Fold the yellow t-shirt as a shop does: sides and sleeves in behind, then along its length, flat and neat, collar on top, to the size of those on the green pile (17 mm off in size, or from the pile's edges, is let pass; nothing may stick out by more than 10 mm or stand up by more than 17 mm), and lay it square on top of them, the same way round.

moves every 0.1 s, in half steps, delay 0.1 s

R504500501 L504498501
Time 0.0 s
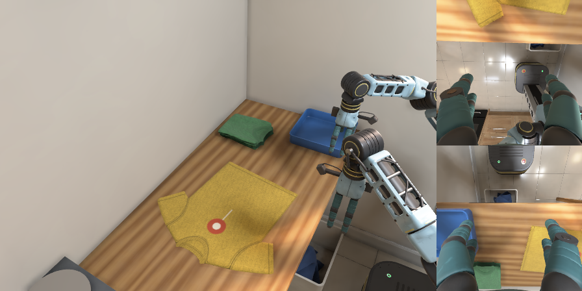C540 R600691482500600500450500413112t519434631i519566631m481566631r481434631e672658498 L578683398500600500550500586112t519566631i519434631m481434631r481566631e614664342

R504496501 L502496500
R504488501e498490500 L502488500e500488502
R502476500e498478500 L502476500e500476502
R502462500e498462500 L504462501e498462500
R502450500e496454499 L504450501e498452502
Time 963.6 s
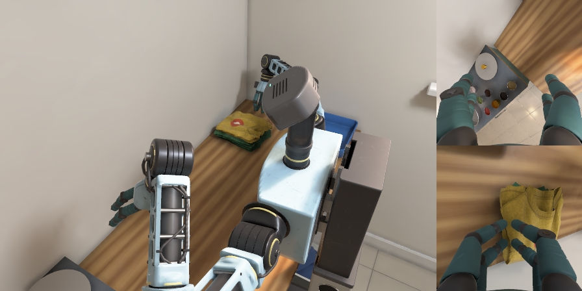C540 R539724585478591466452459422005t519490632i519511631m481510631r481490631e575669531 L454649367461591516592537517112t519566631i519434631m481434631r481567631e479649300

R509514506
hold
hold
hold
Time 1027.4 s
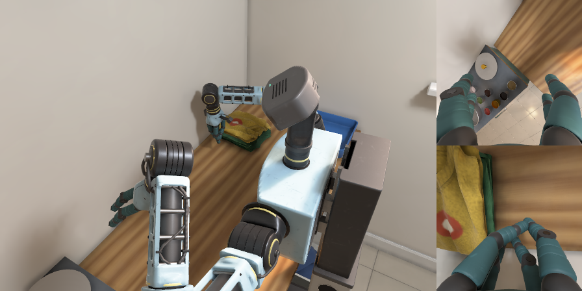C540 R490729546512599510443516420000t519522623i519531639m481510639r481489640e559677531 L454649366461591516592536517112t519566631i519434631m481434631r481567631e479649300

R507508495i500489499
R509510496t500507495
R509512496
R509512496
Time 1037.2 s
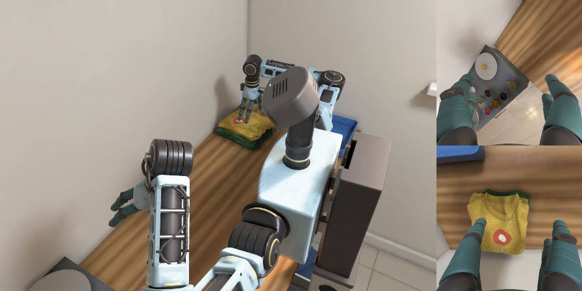C540 R526707557501600505444505417112t519438635i519583623m481577627r481423627e596661525 L454649366461591516592537517112t519566631i519434631m481434631r481567631e479649300

Rt500479484i500509492
Rt500494494
Ri500503497
R507500507498500502500
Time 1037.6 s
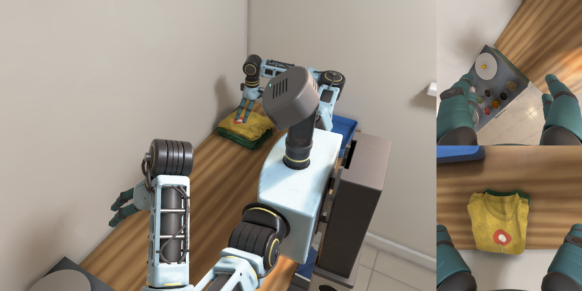C540 R526707557501600505444505417112t519405613i519595612m481594614r481406613e596661525 L454649366461591516592537517112t519566631i519434631m481434631r481567631e479649300

R511500516t500498499
R517500528495500503500e502504500
R522498536495500503500e502508500
R525498541493500505500
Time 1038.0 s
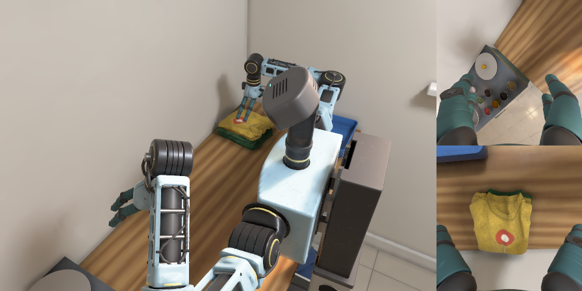C540 R528707560500600503444503417112t519405612i519595612m481594613r481406613e596661525 L454649366461591516592536517112t519566631i519434631m481434631r481567631e479649300

R527498543493500505500
R527500543493500505500i500499501
R525500541495500505500
R520500534495500503500t500501500
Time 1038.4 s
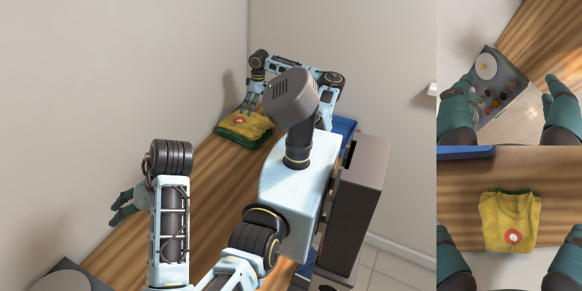C540 R532707568497600498444497417112t519405612i519595612m481594613r481406613e596662525 L454649366461591516592537517112t519566631i519434631m481434631r481567631e479649300

R516498525
R510498514
hold
hold
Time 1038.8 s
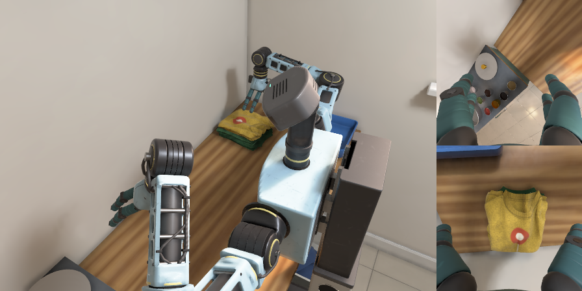C540 R535707572496600497444495417112t519409616i519594613m481594613r481406613e595663525 L454649367461591516592537517112t519566631i519434631m481434631r481567631e479649300

Rt500496497
hold
Rt500501500i500498502m500498502r500503502
R499498496t500513508i500487508m500487508r500513508
